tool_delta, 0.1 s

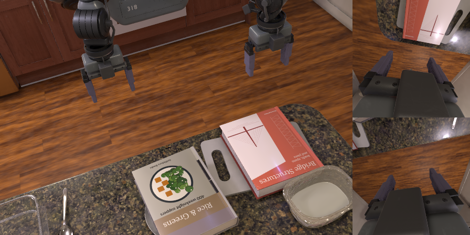R -245 656 746, 0 100 0, -95 0 -32, 94. L 174 660 803, 0 100 0, -95 0 -32, 94. Base. Camera 889, -8 72 69, 99 11 0

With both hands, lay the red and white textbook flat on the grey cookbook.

R504498499500500500500 L504498498500500500500 B534514500
